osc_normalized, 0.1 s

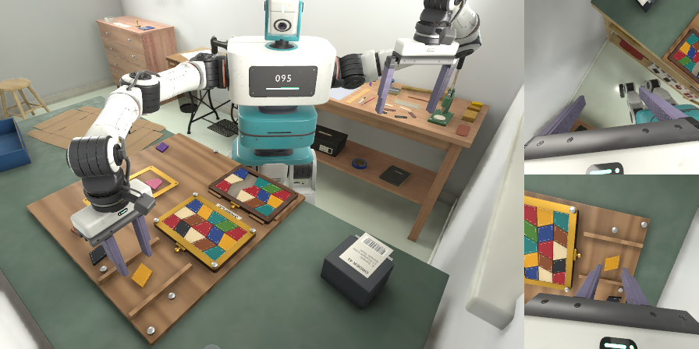R 629 -357 72, 0 0 -100, 77 -64 0, 47. L 330 299 261, 0 0 -100, 0 -100 0, 128. Base. Camera 1040 -131 602, -79 7 -61, 7 100 2

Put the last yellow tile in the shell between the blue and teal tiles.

[0.005, 0.010, -0.051, 0.000, 0.000, 0.000, 0.26, 0.000, 0.000, 0.000, 0.000, 0.000, 0.000, -1.00, 0.000, 0.000, 0.000]
